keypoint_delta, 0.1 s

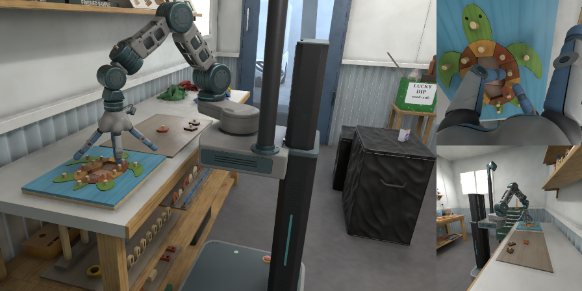R -321 436 992, -1 100 -1, 39 -1 -92, 27, tips 0 -23 157, 124 0 138, 0 23 158, -124 0 139. Base. Camera 1309, 1 36 93, 100 -3 0

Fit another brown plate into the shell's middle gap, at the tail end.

R522500552502499501498499499t500500501i499500500m500499499r500500500
